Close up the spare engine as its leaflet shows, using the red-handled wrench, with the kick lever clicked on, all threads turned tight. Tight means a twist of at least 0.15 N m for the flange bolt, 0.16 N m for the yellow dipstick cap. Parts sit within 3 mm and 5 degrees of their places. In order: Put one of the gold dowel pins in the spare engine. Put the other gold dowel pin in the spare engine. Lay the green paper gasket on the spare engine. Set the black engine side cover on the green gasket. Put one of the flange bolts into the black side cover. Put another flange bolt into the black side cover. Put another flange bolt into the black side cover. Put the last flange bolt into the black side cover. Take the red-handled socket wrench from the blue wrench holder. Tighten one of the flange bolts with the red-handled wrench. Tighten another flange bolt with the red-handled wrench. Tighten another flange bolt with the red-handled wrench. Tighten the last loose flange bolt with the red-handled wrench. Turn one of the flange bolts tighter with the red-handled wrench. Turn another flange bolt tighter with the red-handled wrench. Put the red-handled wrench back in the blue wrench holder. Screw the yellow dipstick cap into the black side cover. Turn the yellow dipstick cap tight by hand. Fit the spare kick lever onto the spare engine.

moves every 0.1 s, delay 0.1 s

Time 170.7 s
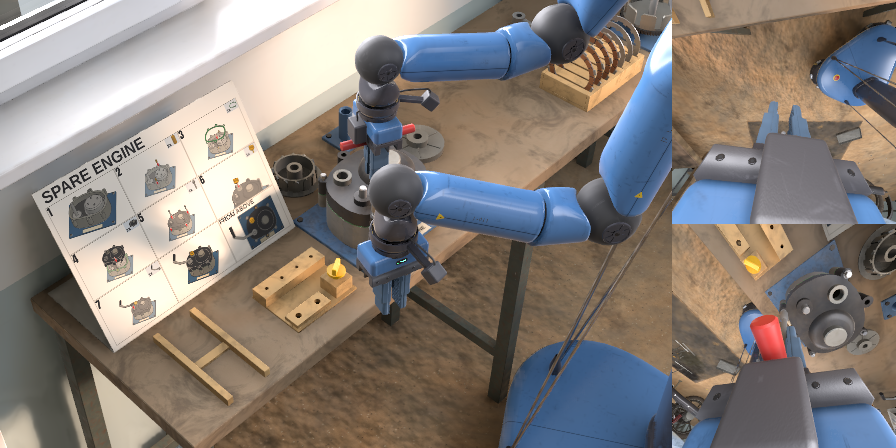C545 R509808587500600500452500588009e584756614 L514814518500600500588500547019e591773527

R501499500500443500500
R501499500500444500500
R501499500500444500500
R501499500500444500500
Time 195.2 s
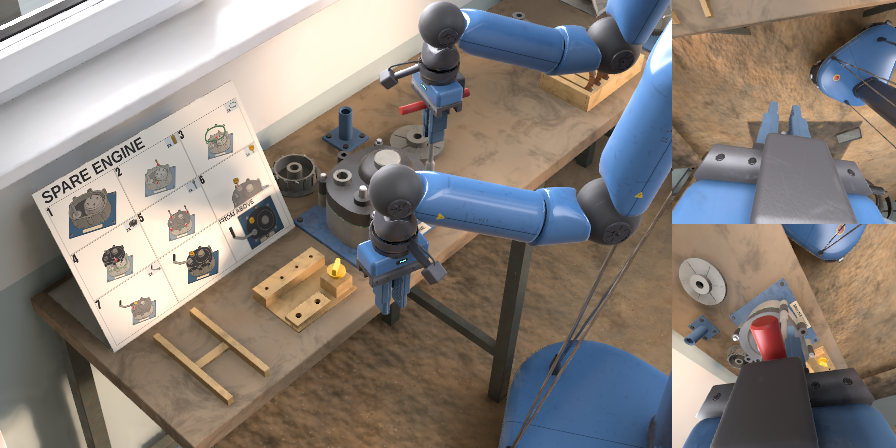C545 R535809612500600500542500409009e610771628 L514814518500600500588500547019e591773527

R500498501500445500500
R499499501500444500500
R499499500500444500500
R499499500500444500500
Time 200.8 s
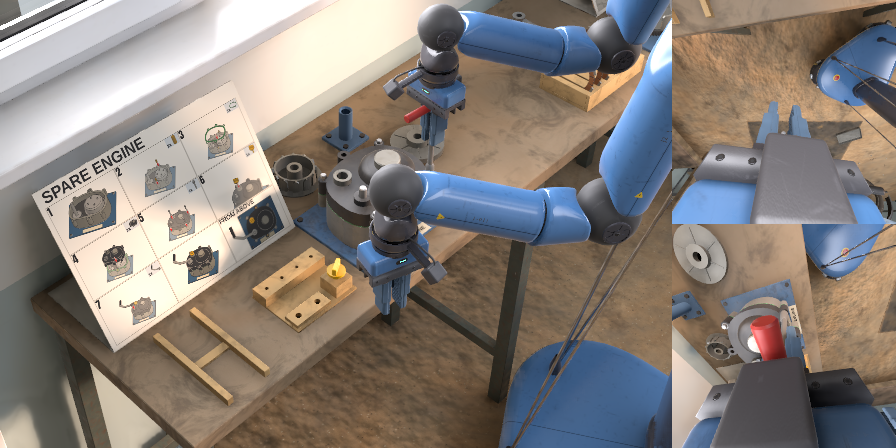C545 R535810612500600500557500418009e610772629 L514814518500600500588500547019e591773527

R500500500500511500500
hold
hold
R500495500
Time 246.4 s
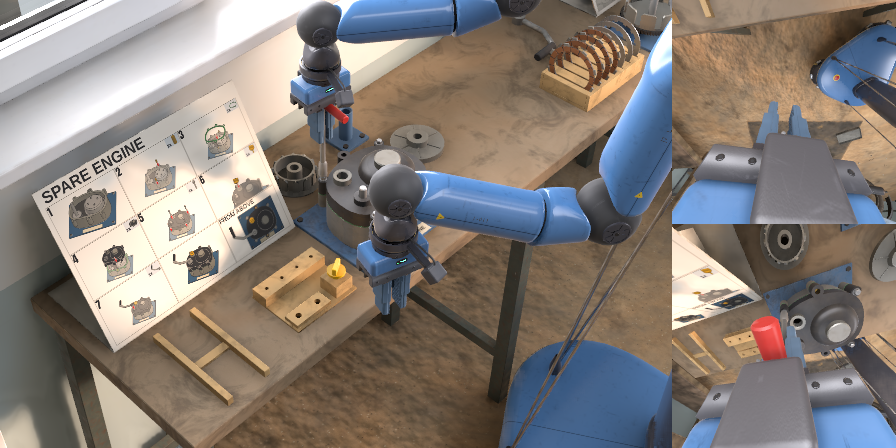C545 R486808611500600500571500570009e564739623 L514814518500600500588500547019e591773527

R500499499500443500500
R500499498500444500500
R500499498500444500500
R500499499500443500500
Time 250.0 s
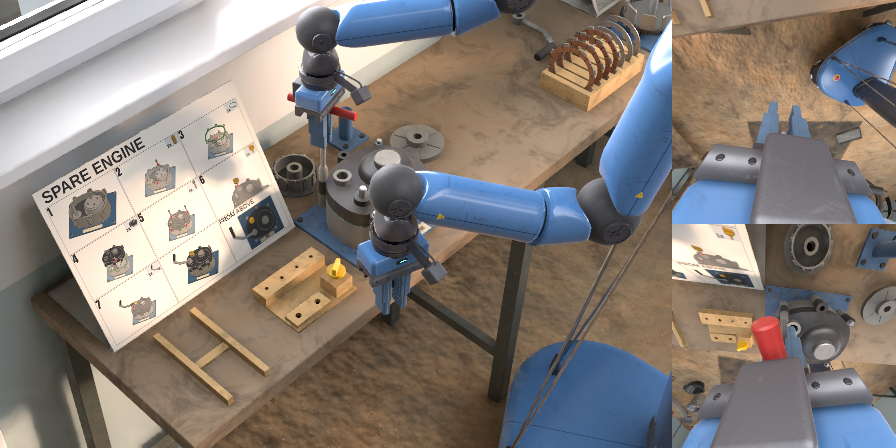C545 R486811611500600500554500584009e563738623 L514814518500600500588500547019e591773527

R501500501500555500500
R501500501500554500500
R501500501500546500500
R501500500500536501500
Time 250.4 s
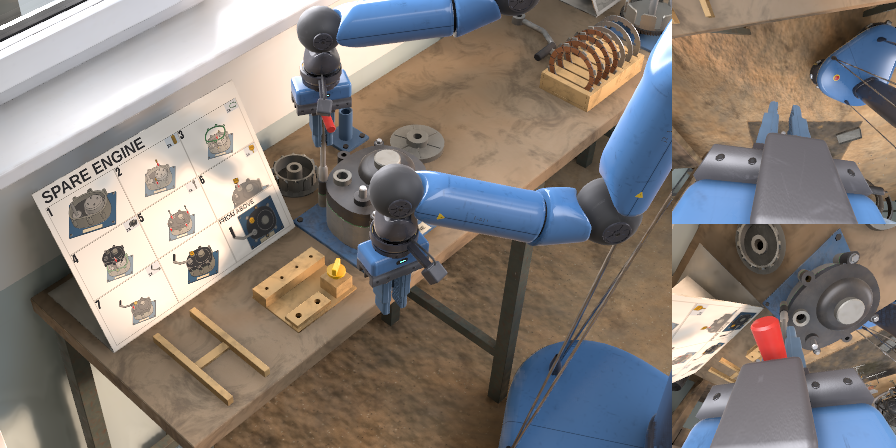C545 R486811611500600500598500518009e564739623 L514814518500600500588500547019e591773527

R501500500500526501500
R500500500500518500500
R500500501500509500500
R500500501500503500500
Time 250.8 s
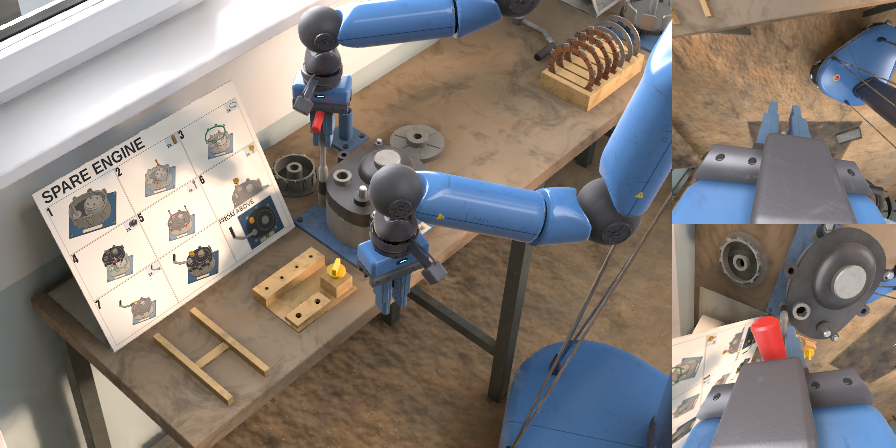C545 R486811611500600500599500483009e564740623 L514814518500600500588500547019e591773527

hold
hold
R500500500500510500500
R501500500500519500500
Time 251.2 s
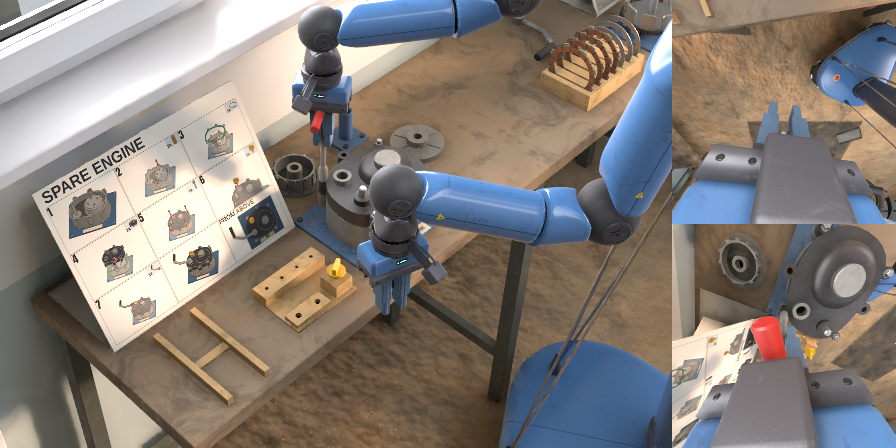C545 R486811611500600500598500480009e564740623 L514814518500600500588500547019e591773527

R501500500500514501500
hold
hold
hold
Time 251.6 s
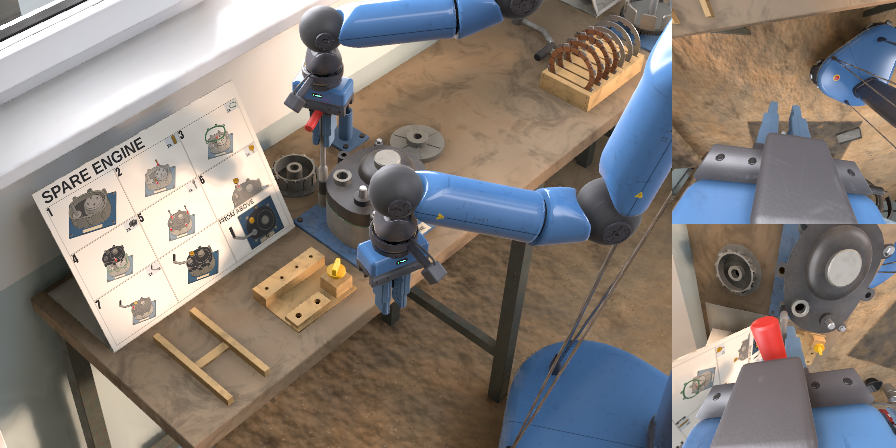C545 R487811611500600500594500465009e565740623 L514814518500600500588500547019e591773527

R500500500500499500500
R500498500500497500500
R500495500
R500492500
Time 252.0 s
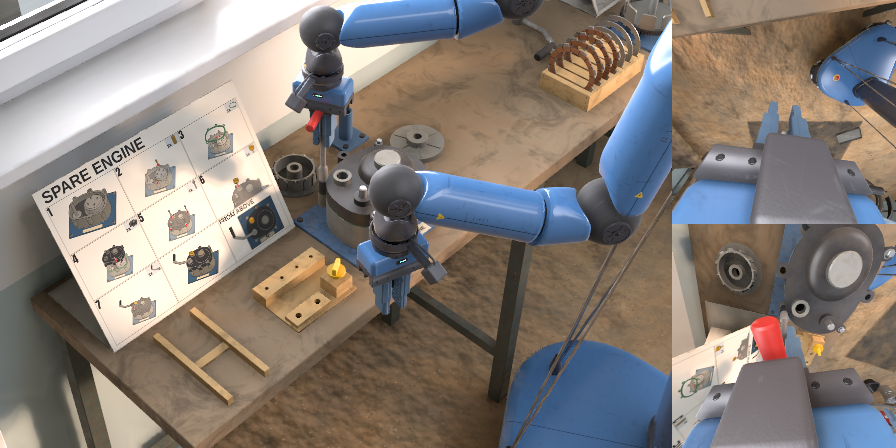C545 R487811611500600500595500467009e565741623 L514814518500600500588500547019e591773527

R500489500
R502489499501498500500
R509486495500490500500
R518482490500481500500
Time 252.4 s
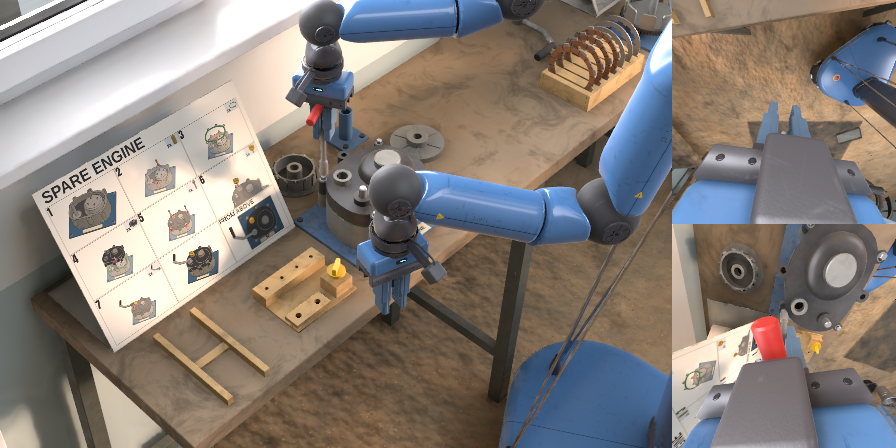C545 R487807611500600500596500471009e566741623 L514814518500600500588500547019e591773527

R534489487500473500500
R549498487500468499500
R559503492500464499500
R562504499500462499500
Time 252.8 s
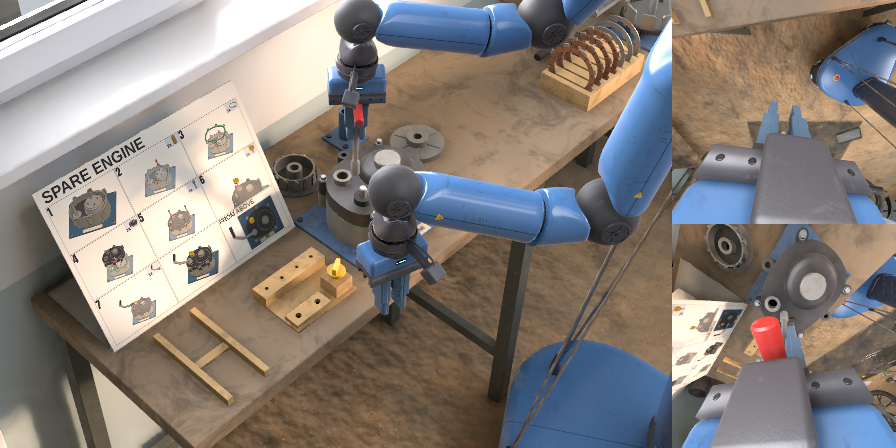C545 R504803606500600500599500514009e579754622 L513814518500600500588500547019e591773527

R561504507500463499500
R557504513500464499500
R543507514500471499500
R526509513500480499500
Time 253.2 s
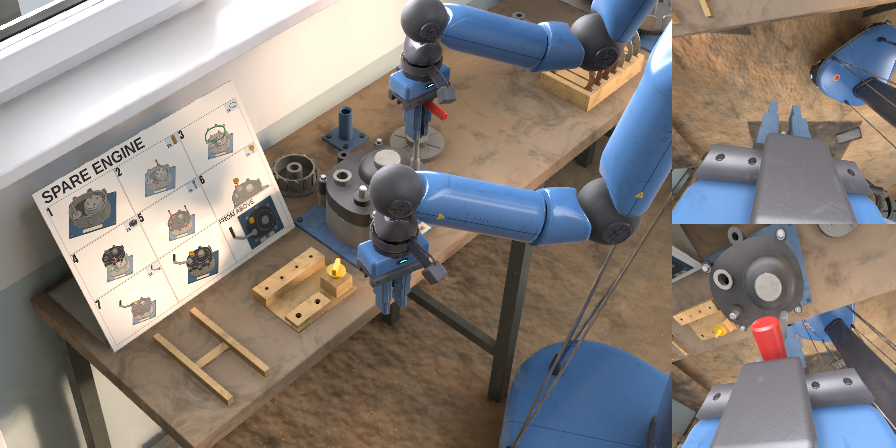C545 R530805610499600500577501564009e602768626 L514814518500600500588500547019e591773527

R512506508500489499500
R503502502
hold
hold
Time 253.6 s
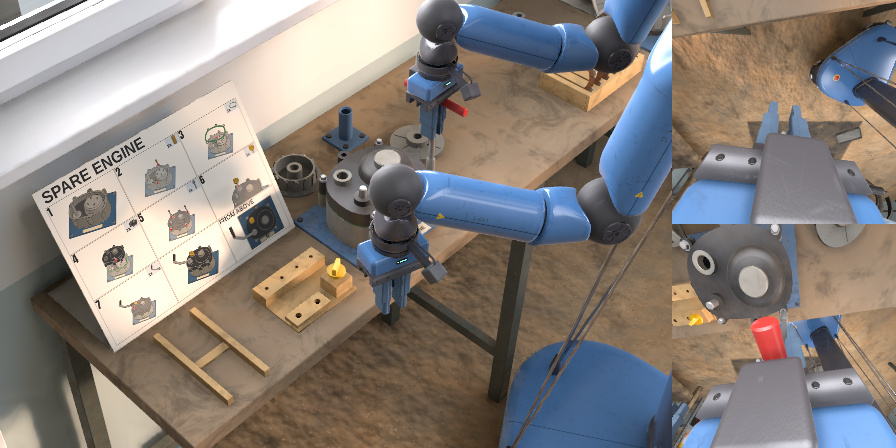C545 R534807613500600500568500574009e609771628 L514814518500600500588500547019e591773527

hold
hold
hold
R501498501
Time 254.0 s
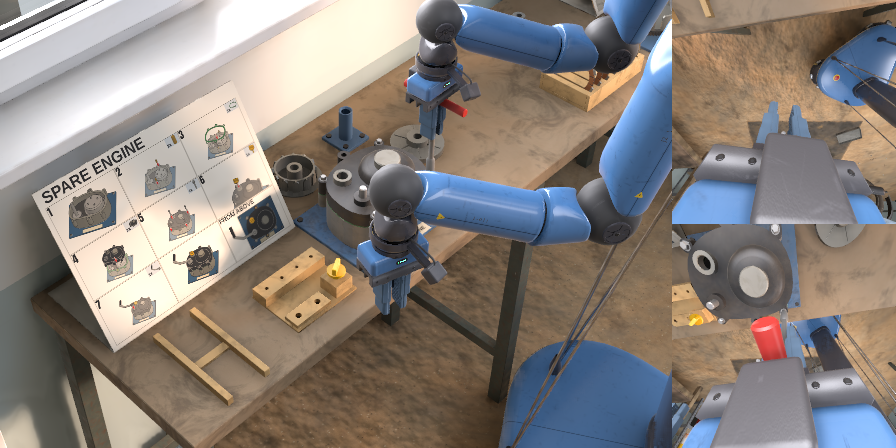C545 R534807613500600500568500574009e609771628 L514814518500600500588500547019e591773527

hold
hold
R500503499
R499506499
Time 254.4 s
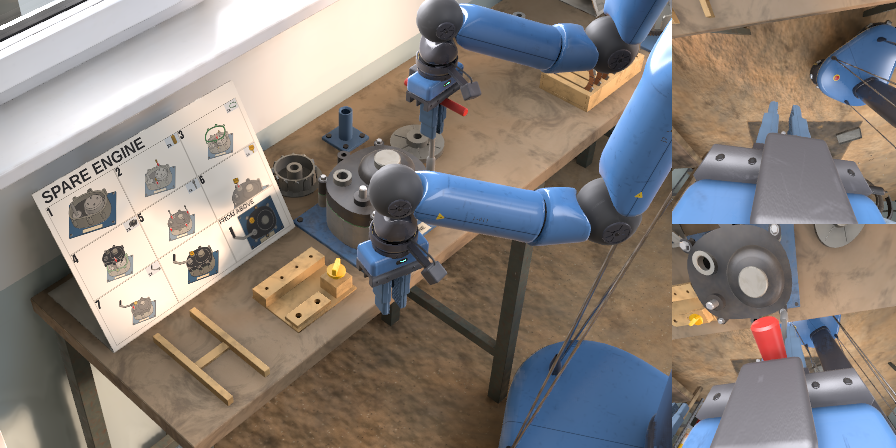C545 R534807613500600500568500574009e609771628 L514814518500600500588500547019e591773527

R500506500
R500504500
R500504500
R500504500
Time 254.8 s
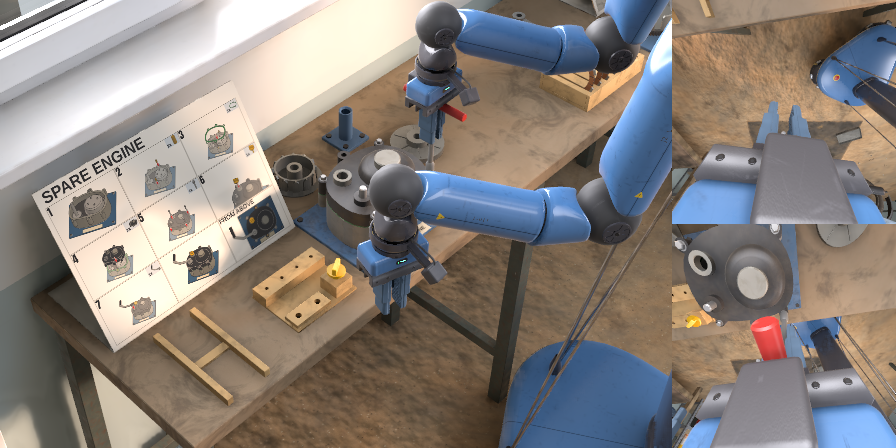C545 R534810612500600500568500574009e610771628 L514814518500600500588500547019e591773527

hold
hold
R501499501501500501500
hold
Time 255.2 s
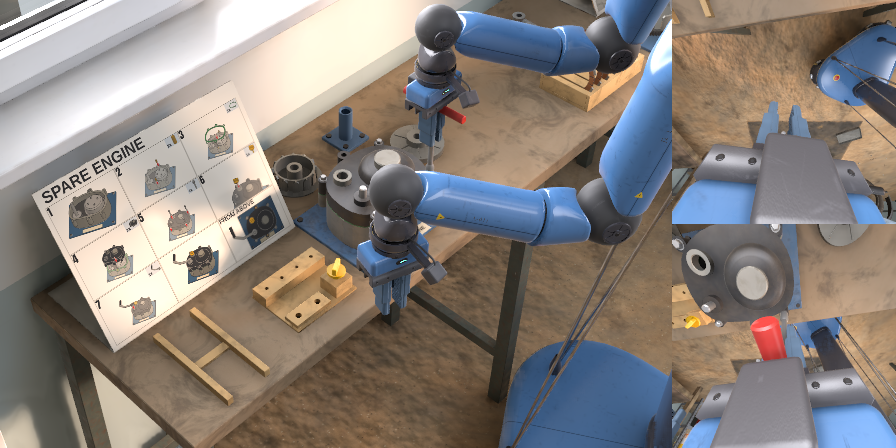C545 R534811612500600499568500574009e610771629 L514814518500600500588500547019e591773527

hold
R500500501501521500500
R501500501501541500500
R501500501501542500500
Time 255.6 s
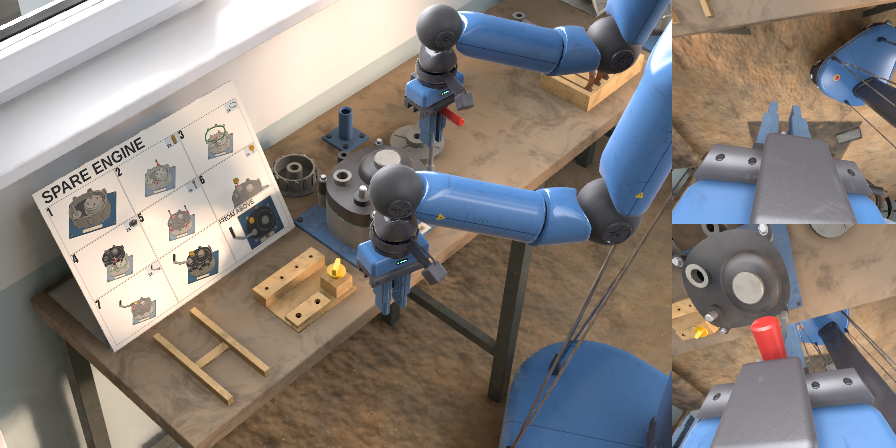C545 R534811612500600500582500557009e610771629 L514814518500600500588500547019e591773527

R501500501500535500500
R501500501500526500500
R501500501500517500500
R501500501500509500500
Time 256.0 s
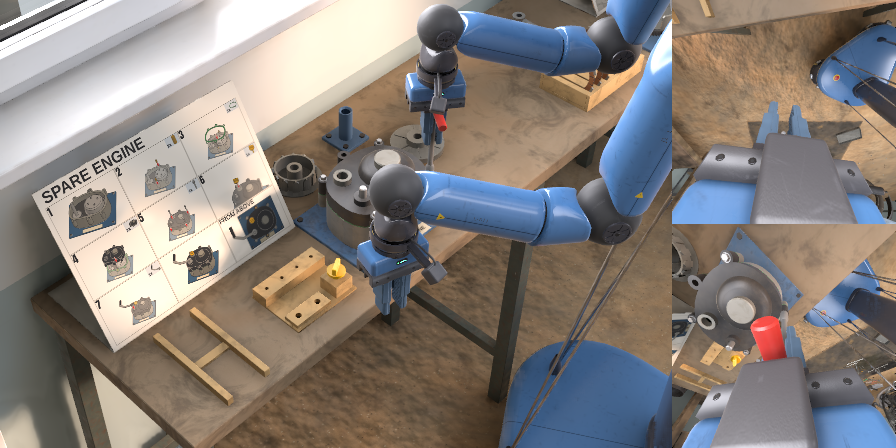C545 R534811613500600500599500513009e610772629 L514814518500600500588500547019e591773527

R500500500501503500500
hold
hold
R501500501500512500500
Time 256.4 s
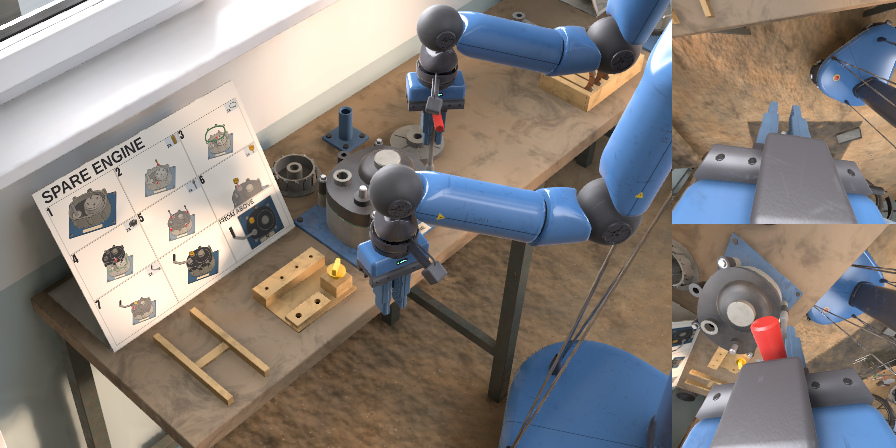C545 R534811613500600500600500508009e610771629 L514814518500600500588500547019e591773527

R501500501500523500500
R501500501500517500500
hold
hold
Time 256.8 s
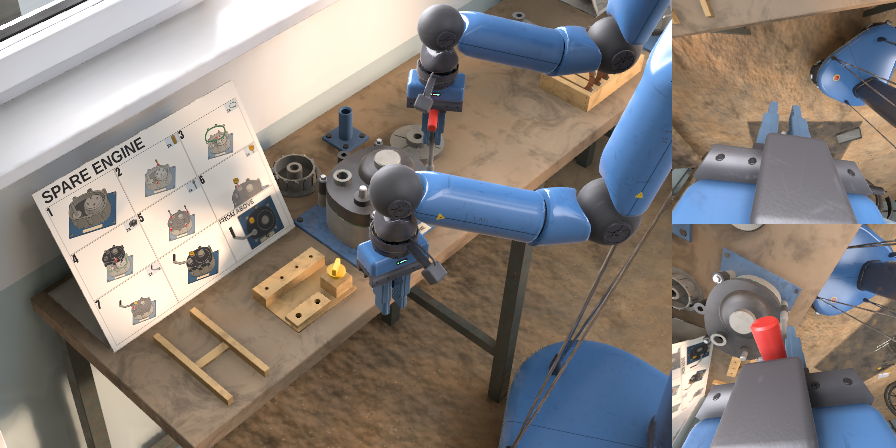C545 R535811613500600500599500486009e611772629 L514814518500600500588500547019e591773527

hold
R500500501500508500500
R501500501500515500500
R501500501501511500500
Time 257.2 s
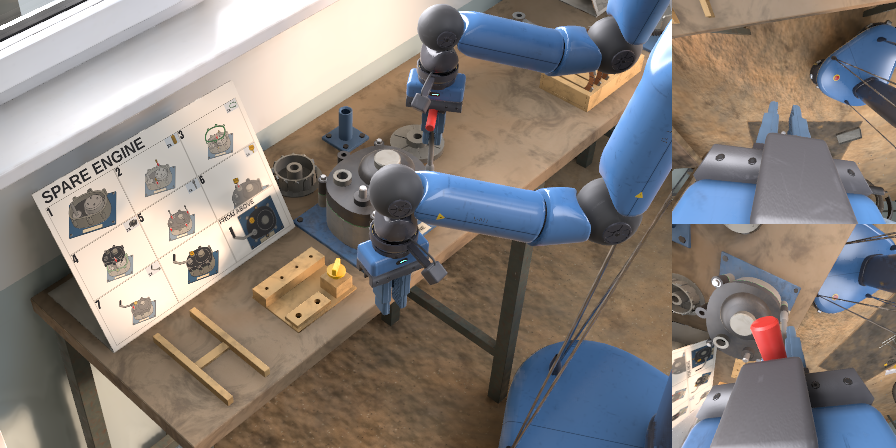C545 R535811613500600500598500479009e611772629 L514814518500600500588500547019e591773527

hold
hold
hold
R500499501500499500500
R500497501500497500500
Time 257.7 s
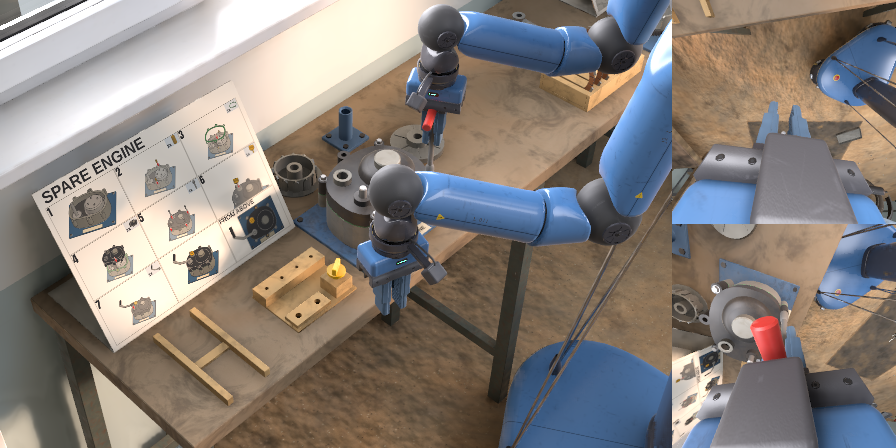C545 R535811612500600500596500473009e611772629 L514814518500600500588500547019e591773527

R500495501
R500492500501499500500
R500491500
R499491498501498500500
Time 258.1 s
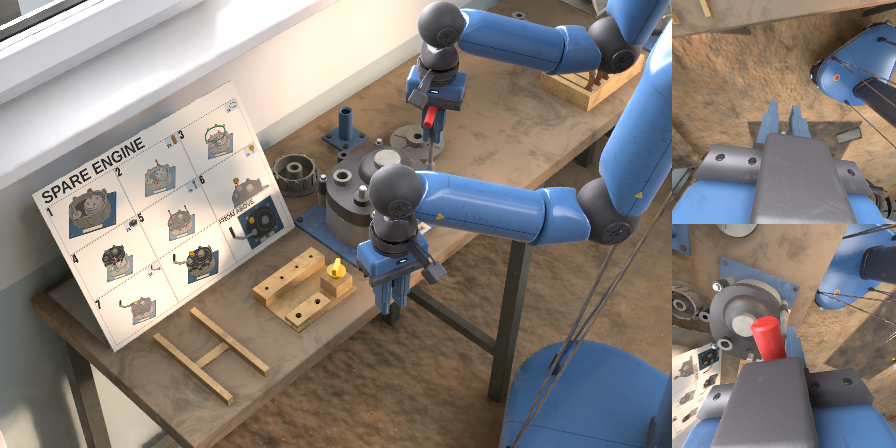C545 R535809613500600500597500475009e610772629 L514814518500600500588500547019e591773527

R492492492500487500500
R484494484500474500500
R477497477500464500500
R472499473500458500500
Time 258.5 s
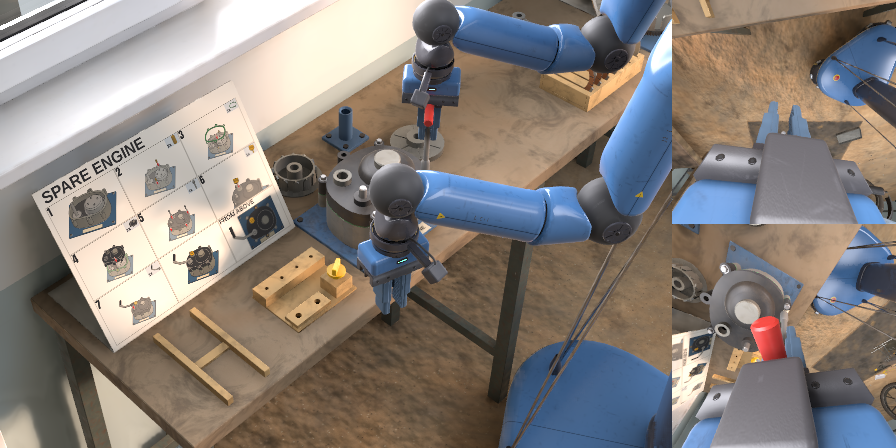C545 R531806609500600501600500496009e606770627 L514814518500600500588500547019e591773527

R471499471499455500500
R471499472499455500500
R474500474500458501500
R478500477500463501500
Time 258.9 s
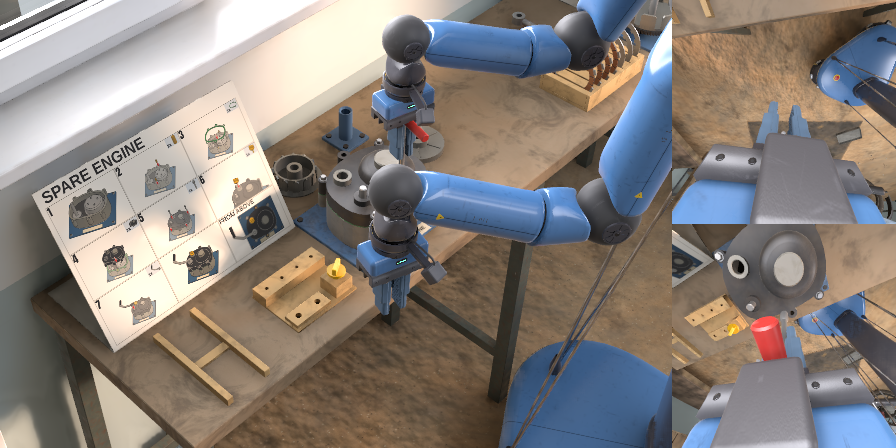C545 R519807597501600500581499559009e593763620 L513814518500600500588500547019e591773527

R481500481500469500500
R484499485499475500500
R491499491499485500500
hold
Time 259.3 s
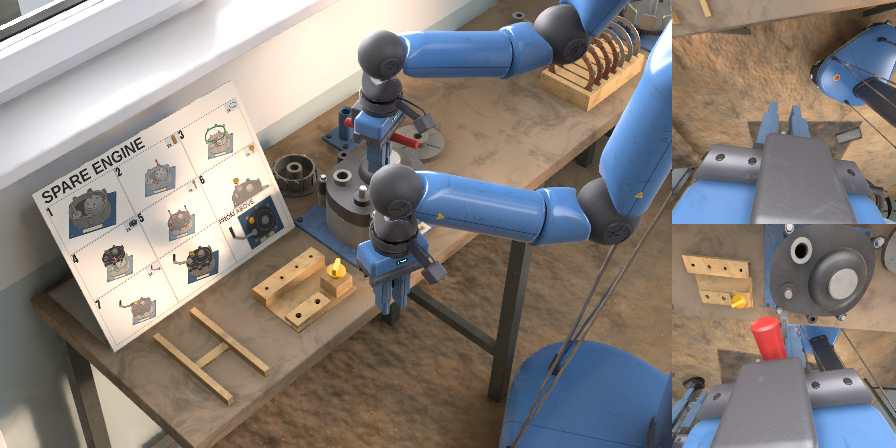C545 R510807588500600500543500590009e584757615 L514814518500600500588500547019e591773527

hold
hold
hold
R500503500
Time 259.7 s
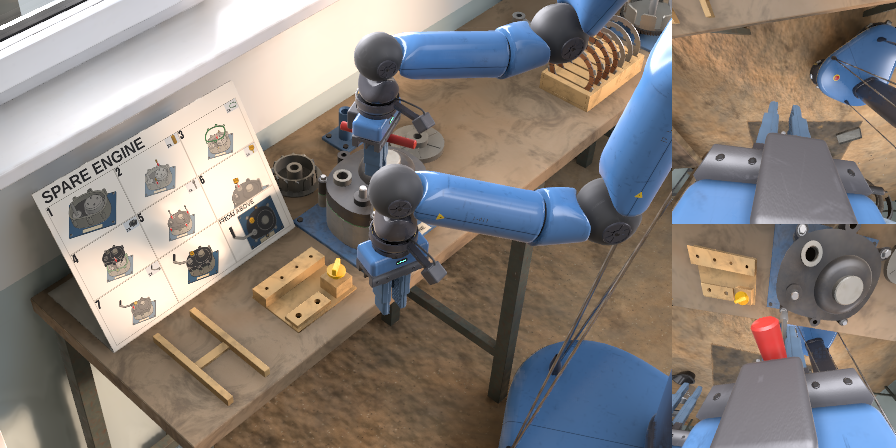C545 R509807587500600500539500592009e584756615 L514814518500600500588500547019e591773527

R500506500
R500506500
R500505500
R501504500500500501500
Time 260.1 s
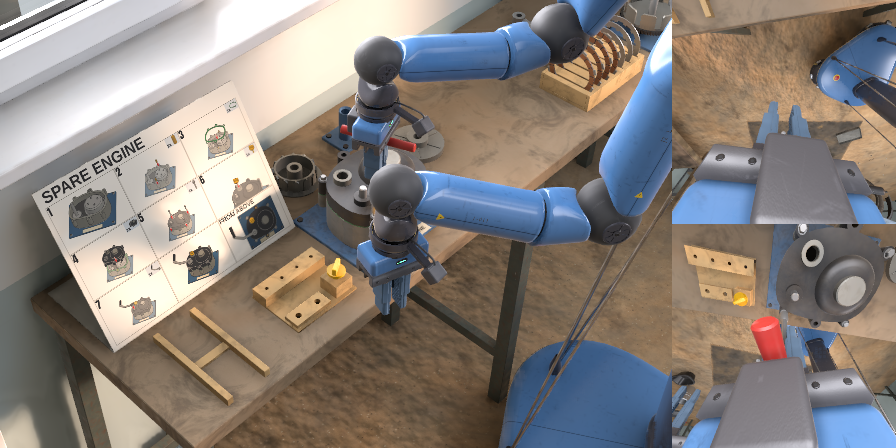C545 R509809587500600500539500592009e584756615 L514814518500600500588500547019e591773527

R501504501
hold
hold
hold
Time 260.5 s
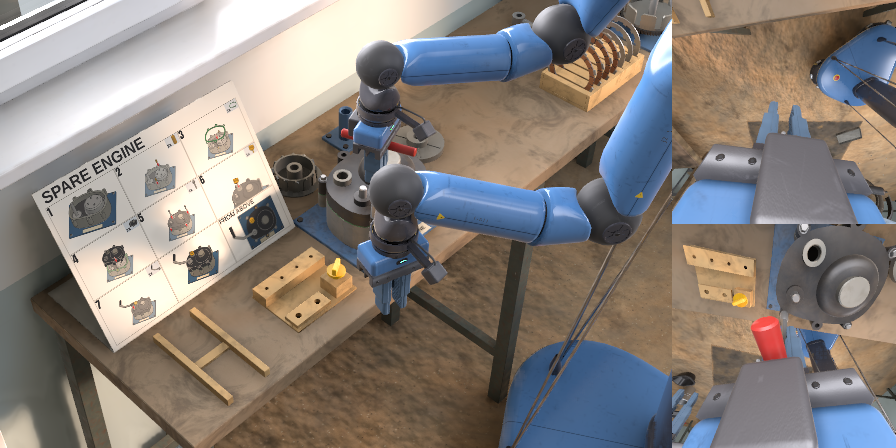C545 R509811587499600500539501592009e584757615 L514814518500600500588500547019e591773527

R500500501501519499500
R500500501501539500500
R501500501501545500500
R501500501500544501500
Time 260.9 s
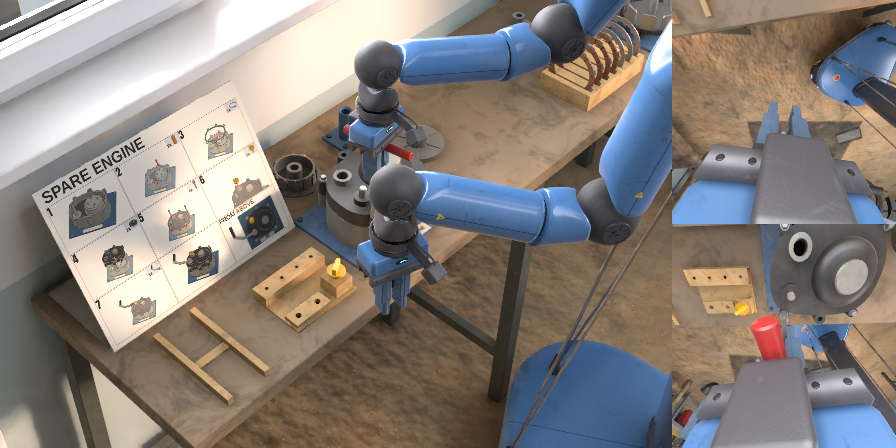C545 R509811587500600500564500577009e584757615 L514814518500600500588500547019e591773527

R501500501500539500500
R501500501500534500500
R501500501500526500500
R501500501500518500500
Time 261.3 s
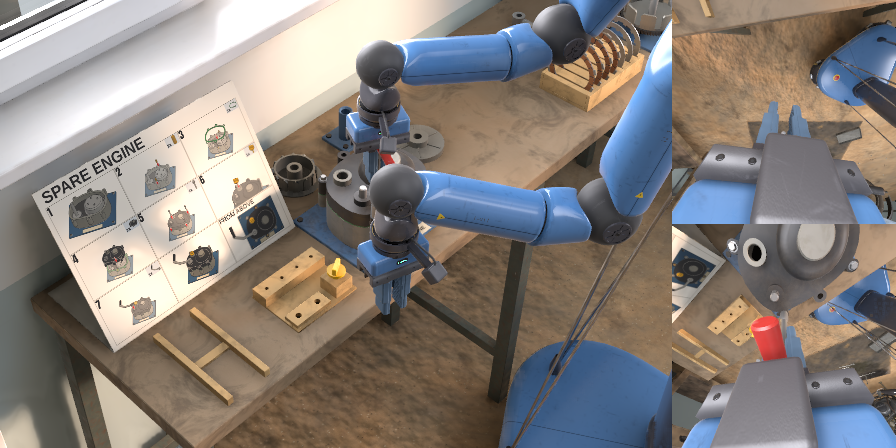C545 R510811587500600500596500527009e585757615 L514814518500600500588500547019e591773527

R501500500501510500500
hold
R500500501500502500500
hold
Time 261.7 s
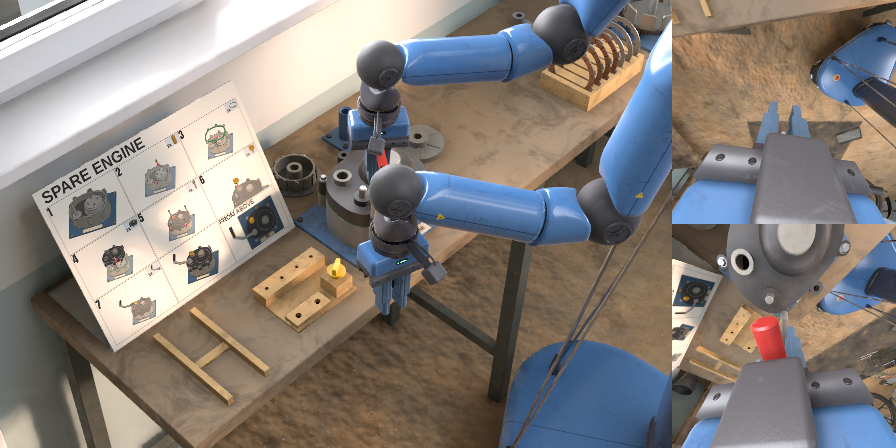C545 R510811587500600500599500512009e585757615 L514814518500600500588500547019e591773527

R500500501500501500500
R500499501500499500500
R500498501500497500500
R500495500
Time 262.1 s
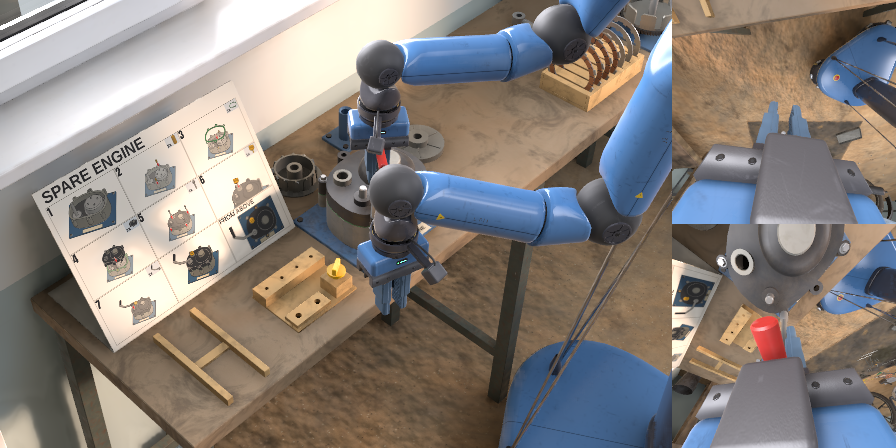C545 R510811587500600500599500512009e585757615 L514814518500600500588500547019e591773527

R501492500
R501491500
R500490502500498500500
R501485514500493500500
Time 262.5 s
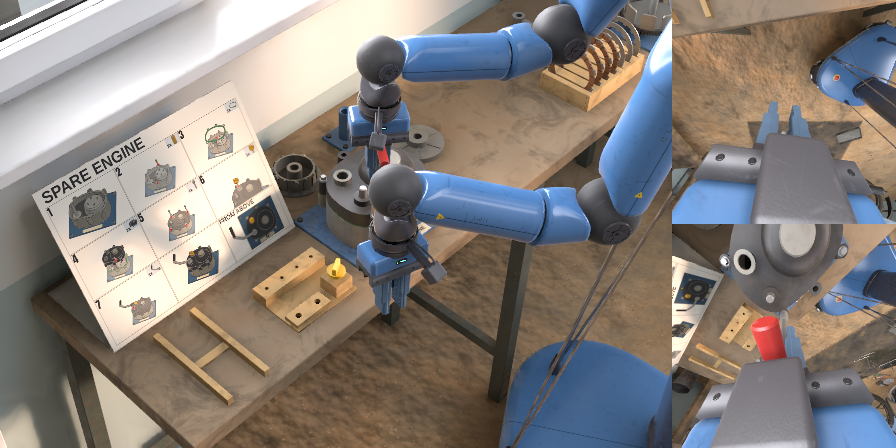C545 R510809588500600500599500514009e585757615 L514814518500600500588500547019e591773527

R502482529500488500500
R503484544500483500500
R504489555500480500500
R504493560500479499500
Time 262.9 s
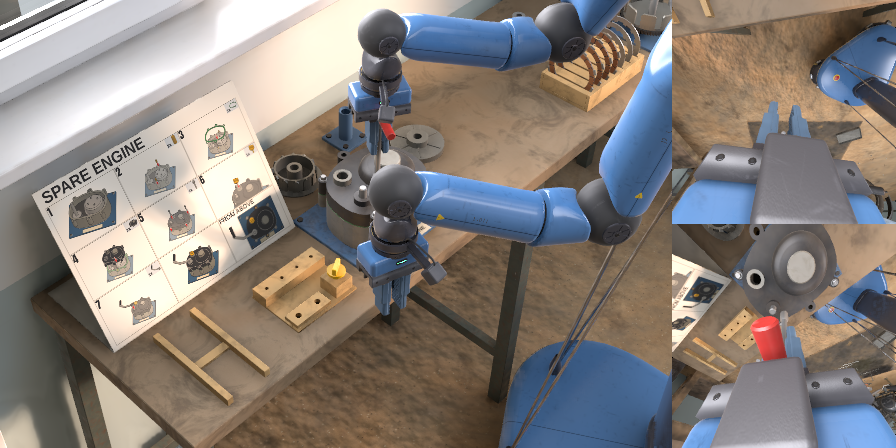C545 R510802599499600500595501531009e586759620 L514814518500600500588500547019e591773527

R504496560500478499500
R504502558501479500500
R503509553501480500500
R502514537501484500500
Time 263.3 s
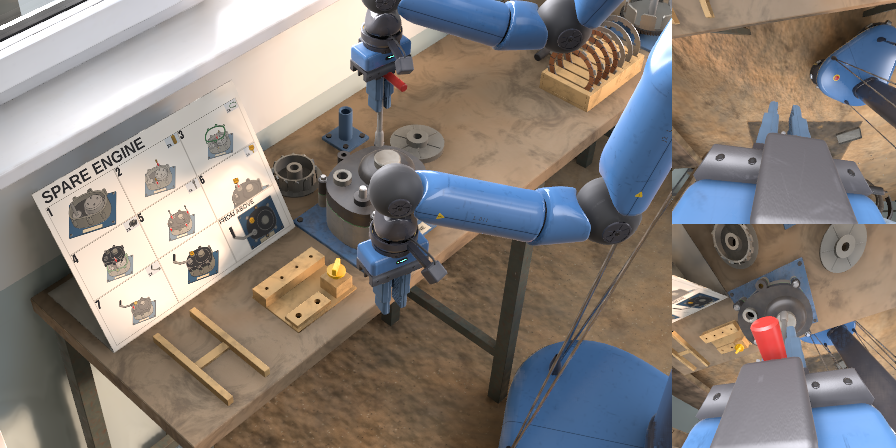C545 R512801626500600500580500560009e589762631 L514814518500600500588500547019e591773527

R502517520501489500500
R501511507
R500503501500499500500
hold
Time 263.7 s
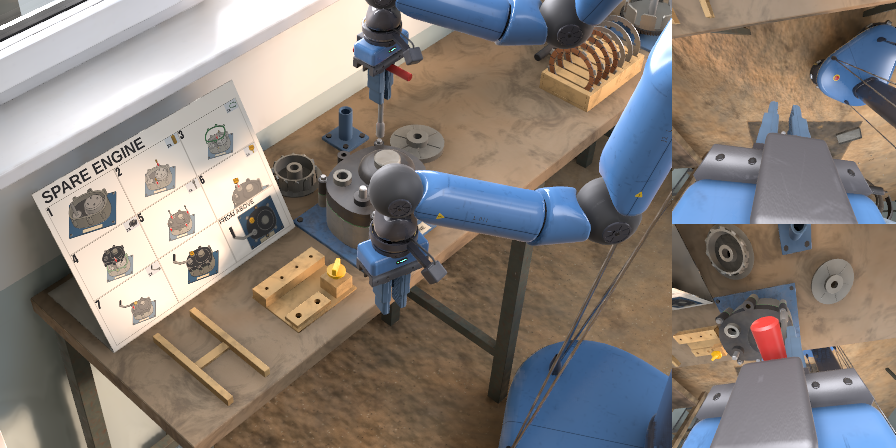C545 R512807637500600500568500573009e591763635 L514814518500600500588500547019e591773527

hold
hold
hold
R500502500
R500505499
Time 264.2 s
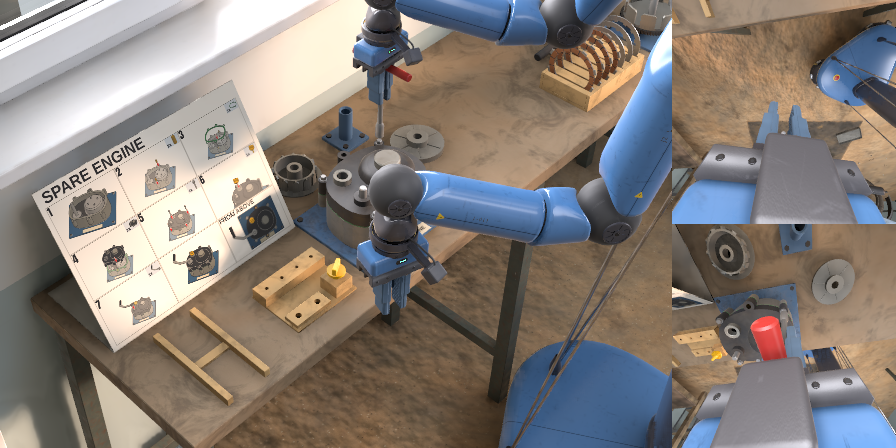C545 R512807637500600500568500573009e590763635 L514814518500600500588500547019e591773527

R500505499
R500505500
R500505500
R501504500
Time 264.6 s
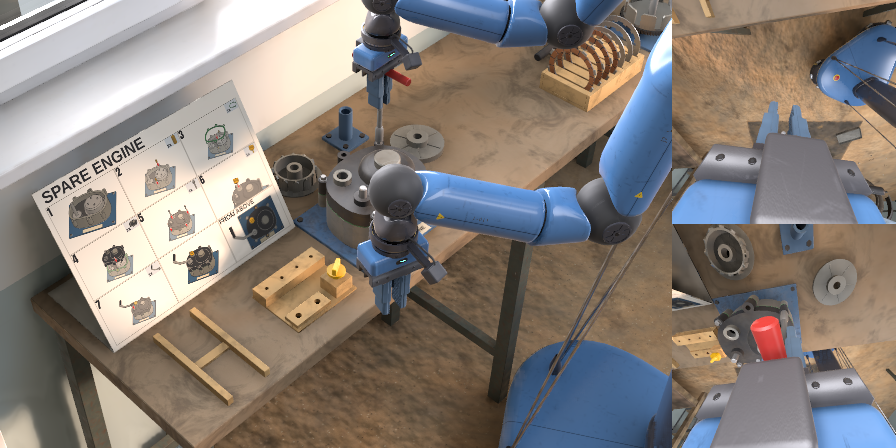C545 R512810637500600500568500573009e591763635 L514814518500600500588500547019e591773527

hold
hold
R500499500
hold
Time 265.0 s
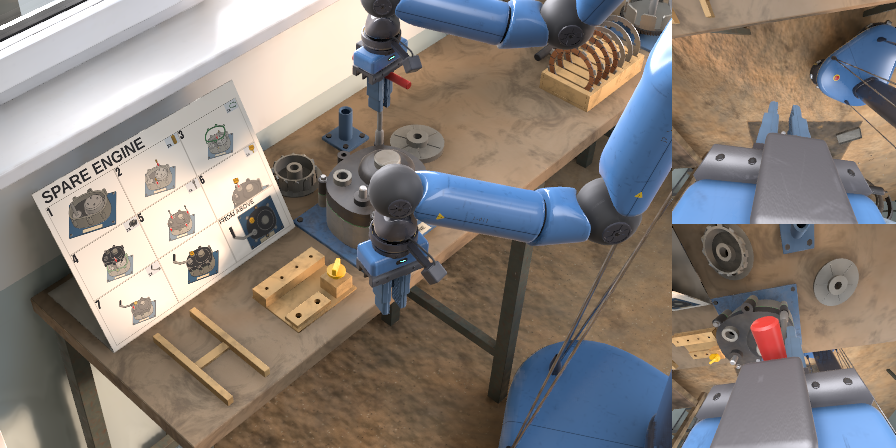C545 R512811637500600500568500573009e591763635 L514814518500600500588500547019e591773527

R500499500500503501500
R501499501500519501500
R501499501500536500500
R501499501500543500500
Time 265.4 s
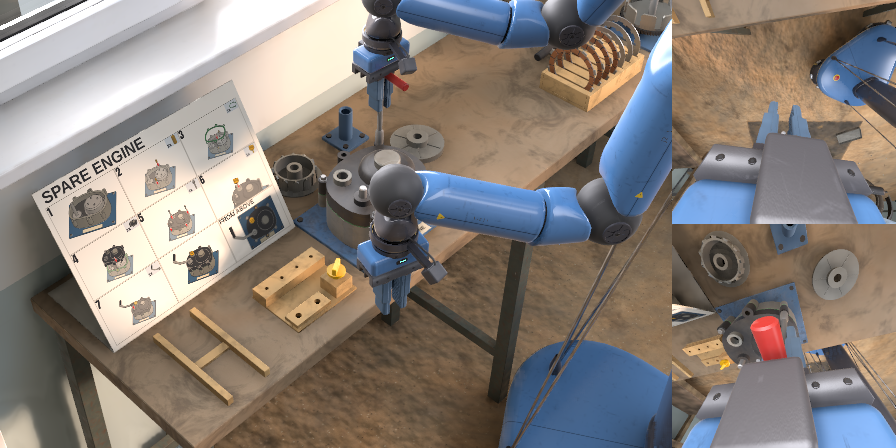C545 R512811637500600500582501558009e591764635 L514814518500600500588500547019e591773527

R501499500501543500500
R501500500501540500500
R501500500501535500500
R501500501500526501500
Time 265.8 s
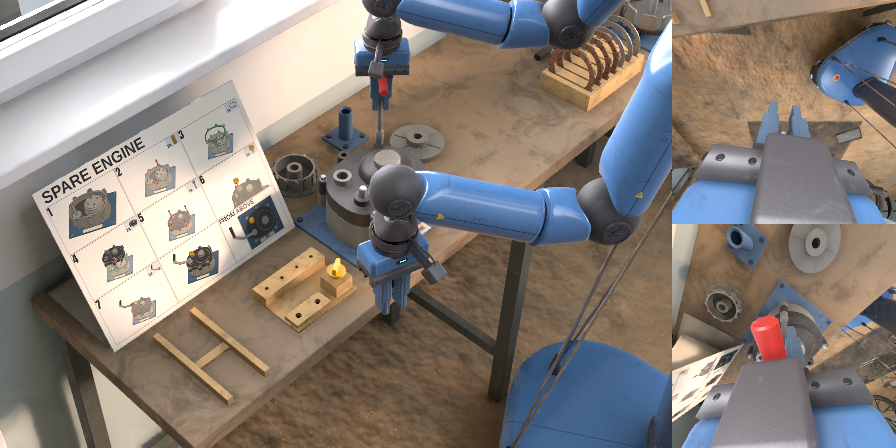C545 R512811637500600500600500499009e591764635 L514814518500600500588500547019e591773527

R501500501500517501500
R500500501500509500500
R500500500
hold
